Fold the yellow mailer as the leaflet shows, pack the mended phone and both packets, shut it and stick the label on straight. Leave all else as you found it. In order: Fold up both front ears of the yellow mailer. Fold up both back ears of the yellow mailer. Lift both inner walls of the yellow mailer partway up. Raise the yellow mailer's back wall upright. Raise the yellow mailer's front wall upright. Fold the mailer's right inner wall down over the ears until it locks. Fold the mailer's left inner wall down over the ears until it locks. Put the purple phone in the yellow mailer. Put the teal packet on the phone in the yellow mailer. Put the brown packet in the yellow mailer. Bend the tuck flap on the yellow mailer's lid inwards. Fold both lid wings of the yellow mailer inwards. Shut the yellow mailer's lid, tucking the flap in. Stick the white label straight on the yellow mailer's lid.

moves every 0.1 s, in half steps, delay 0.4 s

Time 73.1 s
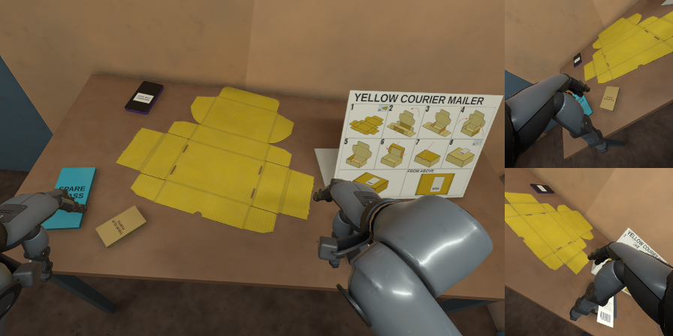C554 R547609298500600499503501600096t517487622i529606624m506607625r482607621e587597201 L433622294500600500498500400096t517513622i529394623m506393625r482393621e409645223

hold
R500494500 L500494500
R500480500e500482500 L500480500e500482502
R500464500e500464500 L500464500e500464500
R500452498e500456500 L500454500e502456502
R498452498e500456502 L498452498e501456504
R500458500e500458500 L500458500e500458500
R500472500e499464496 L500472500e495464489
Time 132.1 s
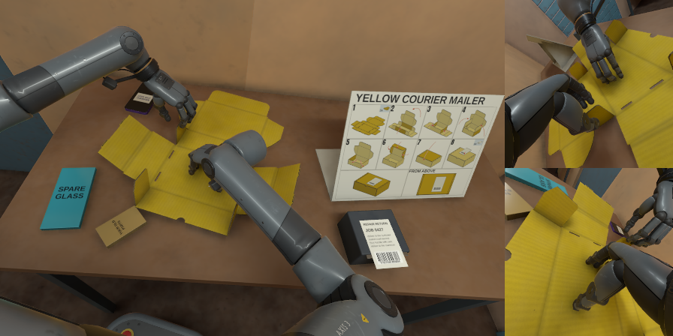C554 R488661355500600500424500565078t516500625i528593627m506596624r483600621e549606263 L463643390502600506405500530029t517476624i525432625m506430625r485429621e384598329

Ri501506498 L501504502t500495500i499507500m500506500r500505500
Lt500494499i499507499m500506499r500506500
Rt501497500 Lt500494499i499506499m500506499r500506500
Lt500495500m500505500r501506500
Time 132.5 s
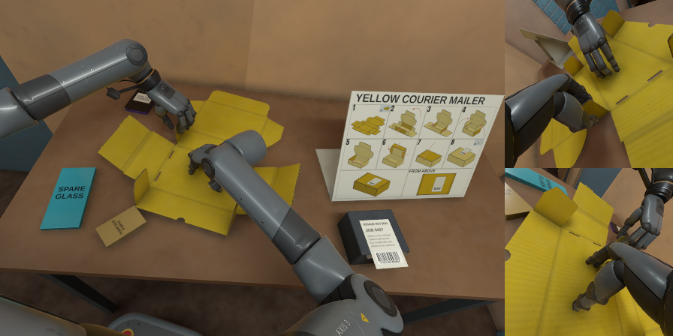C554 R488661355500600500424500565080t516499625i528593627m506598624r483600621e549606263 L463651391502600506405500530015t517470624i525439625m506438625r486436621e386600328

Lt500493498i500505498m500501499r501508500
Lt503478490i499514494m500504497r501507500
Rt500501500i501504498 Lt505464480i498522488m500509494
Rt500502500i500503498 Lt506462477i498524487m500510494r501508496
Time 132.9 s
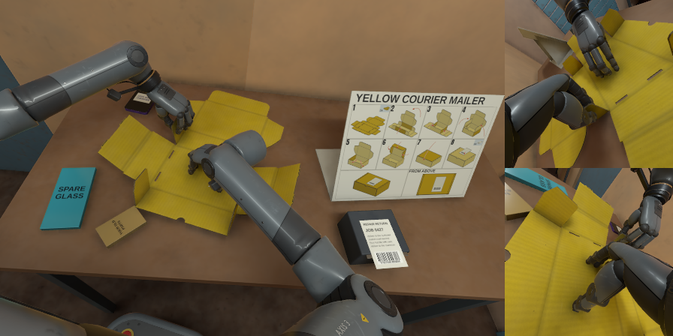C554 R488661355500600500424499565082t516498624i528594627m506598624r483600621e549606263 L463651391502600506405500530002t517464624i524446625m506445624r487443621e386600328

Rm500500501 Lt506462478i498525486m500511494r501510495
Li498525487
Rt500501500i501504498 Lm500510495r501509496
L500500503
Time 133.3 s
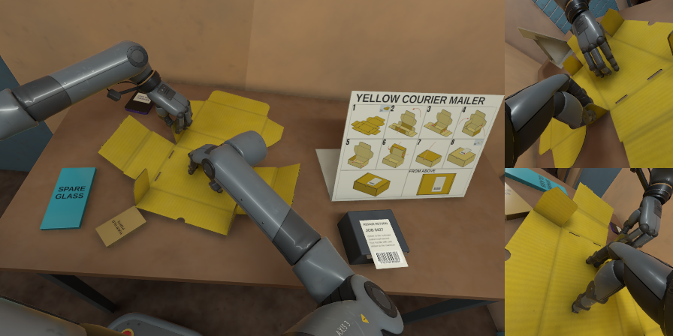C554 R488662355499600501424499565083t517497625i528594627m506598624r483600621e549607263 L463651391502600507405500530000t517461623i524448625m506447623r487448623e386600328

Rt501500500i501505498m500501500
L498500504
Rt500499500
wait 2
Ri501505498 L500500503503498500500
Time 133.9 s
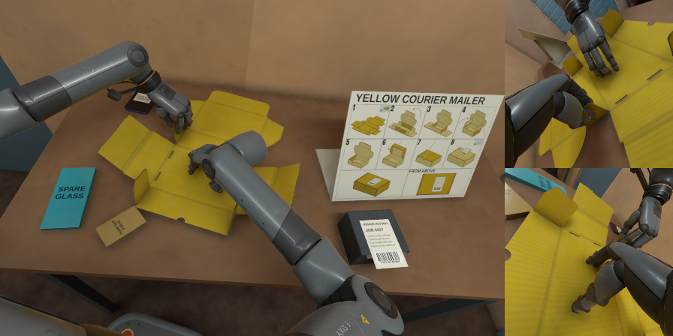C554 R488661355499600501424499565083t516496624i528594627m506598625r483600621e549607263 L463651391502600506405500530000t516461623i524448625m506448623r487448622e386600328

L500498500507498499500
L496496495515498496500
L494496489525500493500
L490494480538500490500t507463478r501510495
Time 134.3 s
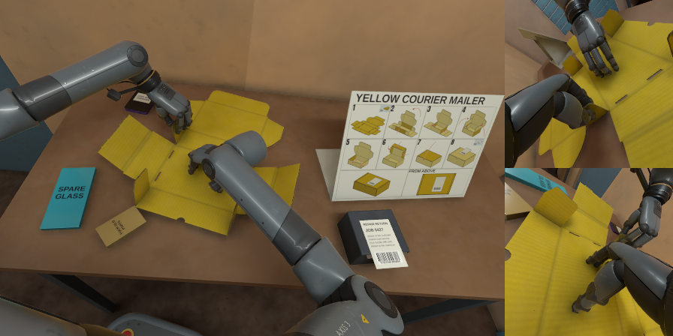C554 R488661355499600501424499565083t516497624i528594627m506599624r483600621e549607263 L463651391502600506405500530000t516461623i524448625m506448623r487448622e386600328

L486494473549498487500
L487500467559498484500
L488506461563500483500
Rt501500500i500504498 L487512457565500482500
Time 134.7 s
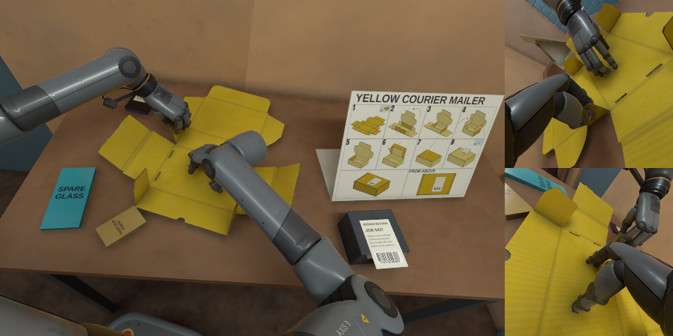C554 R488661355499600501424499565083t516497624i528594627m506599624r483600621e549607263 L462651389506598521405500530000t516461623i524448625m506447624r487448622e380604325

Rt501501500m500499500 L487518457559500484500
Ri500503498 L488520459534500491500
L490522465506500501500
L492524471481500508500
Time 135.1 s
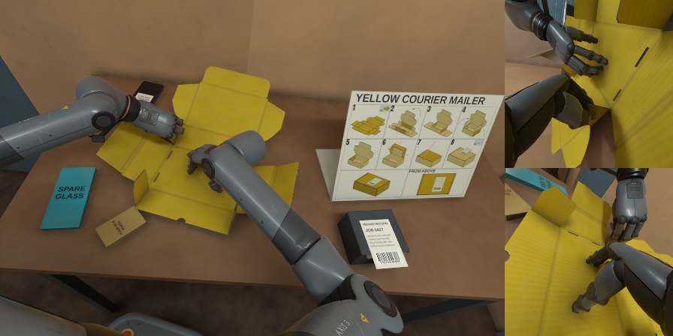C554 R487661355499600501424499565084t516497624i528595627m506599624r483600621e549607263 L460651383518578560404499529000t516461623i524448625m506448623r487449622e363613310

Rt501501501m500500501 L493528472465500510500t508462478m500508496r500506497
Ri501505498 L493530475460500511500e501490524
Rt501500500 L494530479463500511500
Rt500502500i500504498 L494526487475500507500t511461478m500507497
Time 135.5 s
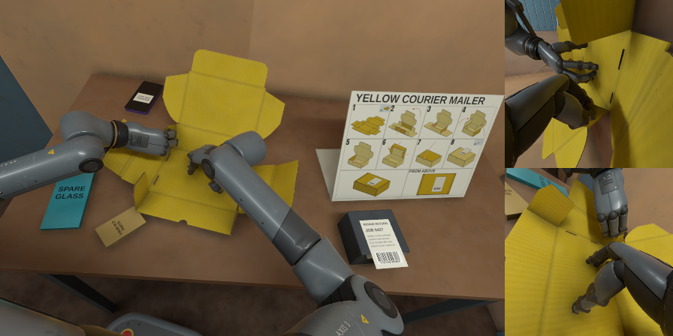C554 R488662355499600501424499564085t516495624i528595627m506599624r483600621e549607263 L458652376522564574404499529000t516462623i524448625m506449623r487450621e357620294

Rt500507501i500501499m500499500
Rt500507501
Rt500505501 L498518497492498503500
Ri500503499
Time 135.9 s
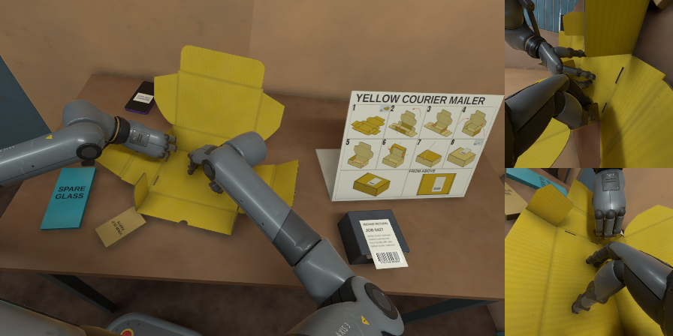C554 R488662355499600501424499565085t517496624i528595627m506599625r483600621e549607262 L457654372518580558405499530000t514462623i524449625m506449623r487450621e357617299

Rt500503501
Rt500502500i501504498m500499500 Lt512463480i498523488m500506498r500506497
L495516497493492501500t511469485i498519491m500504499r500505497
Rt500503501i500503499 L495514497494484502500t510473488i499517492m500503499r500504498
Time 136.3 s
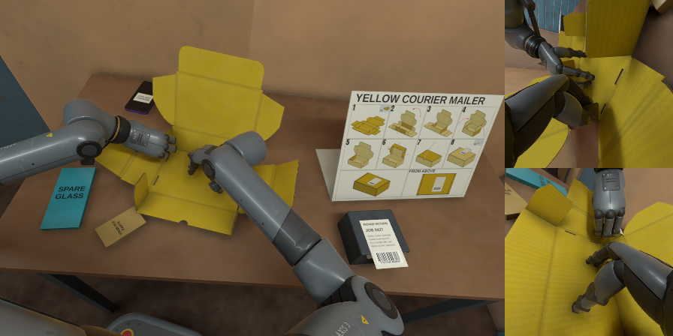C554 R488661355499600501424499565084t516496624i528594627m506599624r483600621e549607263 L457655372517580557405499530000t514462623i524449625m506449623r487450621e357617300

R503512500499500498500t500503501i500504499 L495516494496488501500t510476490i499515493m500503499r500504498
Rt500502500 L494520489t509478491i499513494m500502499r500504498
Rt500502501 L494522489t509479492i499512494
Rt500504501i500502499m500499501 L495522491494498502500t508480492i499511495m500502499r500503498
Rt500503501i500503499 L495520491t507481493
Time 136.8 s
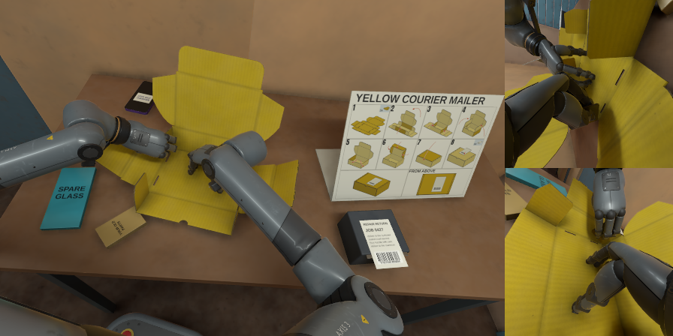C554 R488662355499600501424499565084t516496624i528594627m506599624r483600621e549607263 L457655372514581557403499525000t515462623i524449625m506448624r487448621e357618298

Rt500502500 L495518494t507482493i499510495r500502499
Rt500504501i500503499 L496516495m500502499r500502499
Rt500507501i500501499m500498500 L496514495t506483494i499510496
Rt500506501m500499500
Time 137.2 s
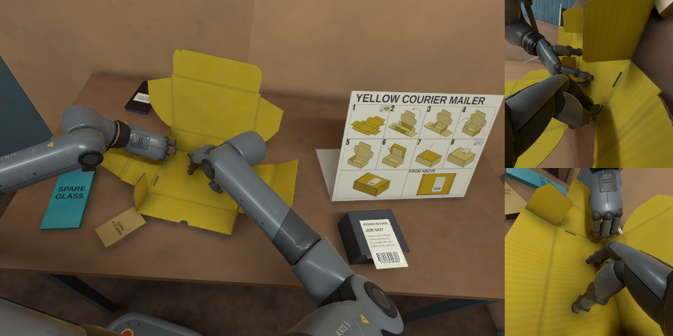C554 R488662355500600501424499564084t516496624i528595627m506599624r483600621e549607263 L457656370513581558403499523000t518463623i524449624m506447624r487447620e357619297

hold
Lt504484494r500502499
Rt500505501i500503499
R503506500t501508501i500502499m500497501r501493500
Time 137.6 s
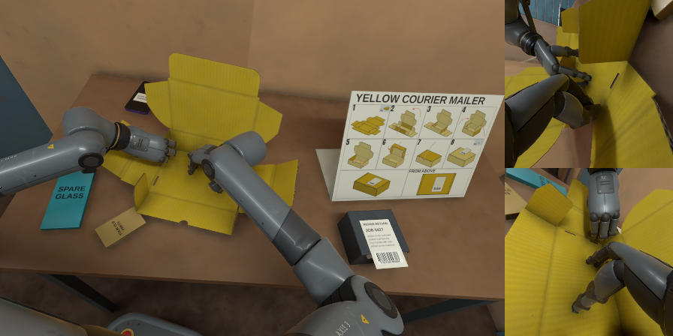C554 R488662355499600501424499564083t516497625i528594627m506599624r483600621e549607263 L456657370513581557403499523000t519462623i524448624m506447624r487446620e357619296

R502480496t501516501i500497500m500494501 Lr500501500
R503450490t501525500i500491500m500491500
R507422477508496497500t501521500i500493500r500499500
R518412461517490492500t501515498i500495498m500494499r500497500
R533434441527482486500t499486498i502518496m500498500r500498500
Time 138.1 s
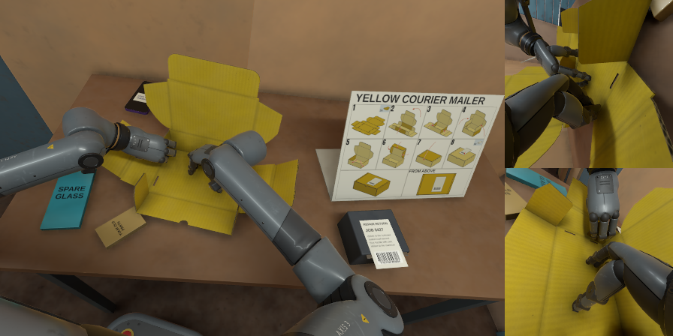C554 R488661355500600500424500565078t517500625i528593627m506597625r483596621e549607263 L456657370513581557403499523000t518462623i524448625m506447624r487446620e357619296

R546460426536474482500t499488499i502517496m500495500r500495500
R551474419540470479500t499496499i501509497m500495500r500495500
R553478418541470478500t500502499i500499499m500495500r500495500
R547486424541470478500t500504500i500496500m500495500r500495500 Lt503485494r500502499
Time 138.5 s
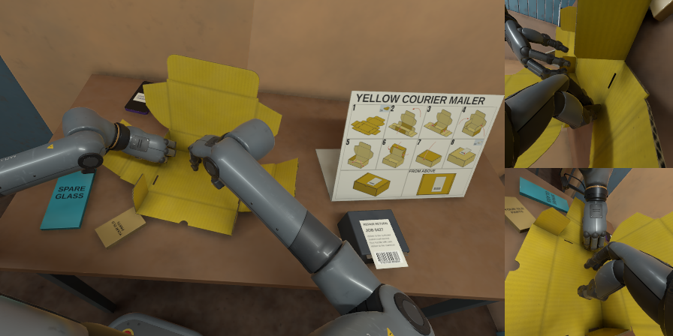C554 R491644349504599510420497560044t518524624i527581628m506588624r483592621e555602258 L456657369513581557403499523000t519462623i524448625m506446624r487446620e357619296

R541498432541470478500t500503500i499494500m500495500r500495500e519404398
R529524449540472479500m500495500r500495500e505436425
R518548468535476483500t500502500i500495500m500495500r500495500e490494445
R511558489520484490500t500502500i499495500m500495500r500495500e488528471
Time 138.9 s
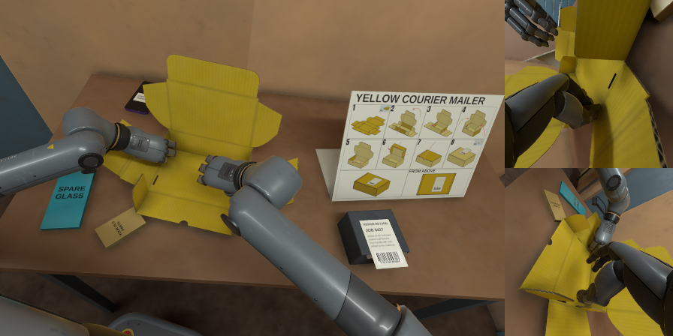C554 R502638332514590541409495540057t517515623i528594625m506583624r484586621e566590234 L456657369513581557403499523000t519462623i524448625m506447624r487446620e357619296

R505554503508494497500t500502500i499495500m500495500r500495500e489538496
R502544509502498499500t500502500i500495500m500495500r500495500
R501524504t500503500i500495500m500496500r500495500
Rt500503500i500495500m500496500r500495500
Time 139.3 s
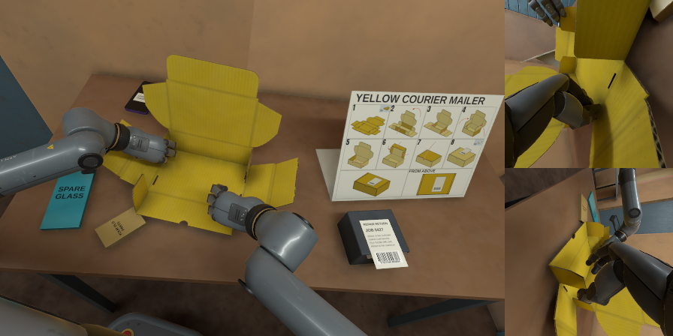C554 R508644323514573567402500521047t517518624i527588625m506576624r484580621e567578216 L456657369513581557403499523000t518462623i524448625m506447624r487446620e357619296

Rt500503500i500495500m500496500r500495500 Lt502485494r500501500
Rt500503500i500495500m500496500r500495500 L500500500500500500500
Rt500504500i500495500m500496500r500495500
Rt500504500i500495500m500496500r500495500
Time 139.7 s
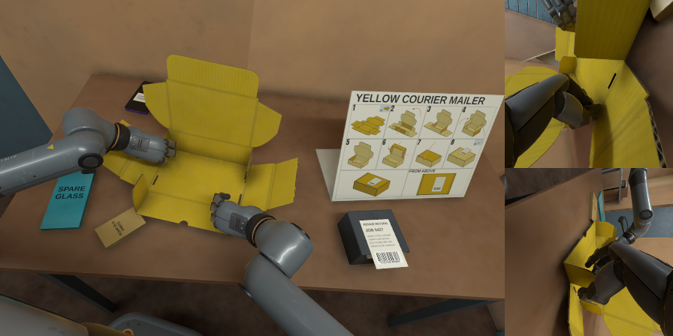C554 R508651324514572568402501519038t517521624i527581625m506570624r485574621e566584216 L456657369513581557403499523000t518462623i524448625m506447624r487446620e357619296

Rt500504500i500495500m500496500r500495500
Rt500504500i500495500m500495500r500495500
Rt500504500i500495500m500495500r500495500
Rt500504500i500495500m500495500r500495500
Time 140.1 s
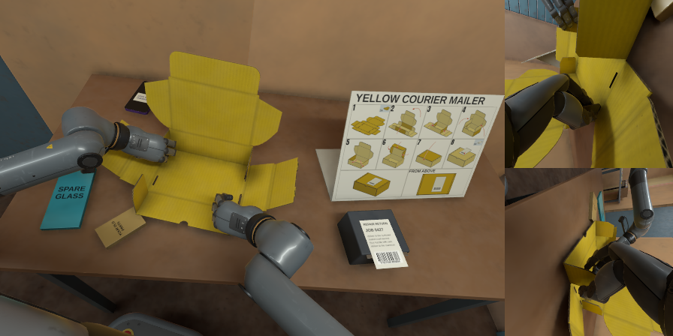C554 R508651324514572568402501519029t517525624i526575625m506565624r486567621e566584216 L456657369513581557403499523000t518462623i524448625m506446624r487446620e357619296

Rt500504500i500495500m500495500r500495500
Rt500505500i500495500m500495500r500495500
R500506503t500505500i500495500m500495500r500494500
R499512506t500505500i500495500m500496500r500494500
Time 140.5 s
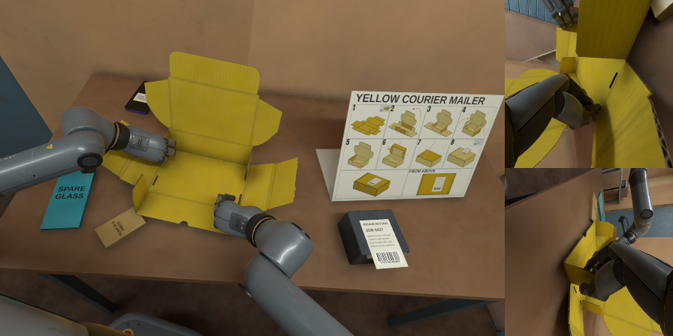C554 R508651324514572568402501519019t517529624i526569625m506560624r486562621e566584216 L456657369513581557403499523000t518462623i524448625m506446624r487446620e357619296

R500510503t500505500i500495500m500497500
Rt499500500i499495500m500499500
R500502500i499495500
Ri499494500
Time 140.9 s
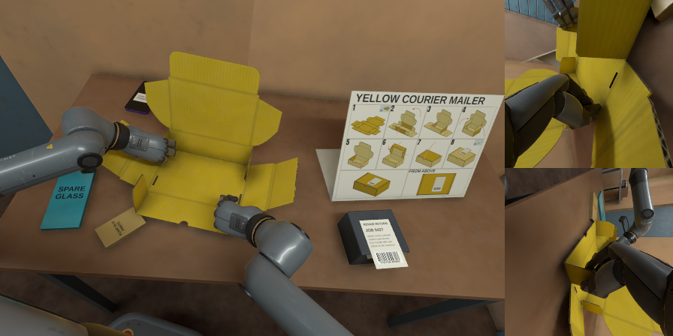C554 R508652324514572568402501519006t517535624i525562625m506553625r487554621e566584216 L456657369513581557403499523000t518462623i524448625m506446624r487446620e357619296

Rt501503499 Lt501485495m500503499
Rt502513496i500495497m500496498r500498499
Rt503522492i499491495m500494497r500496498
Rt503527489i499489494m500492496
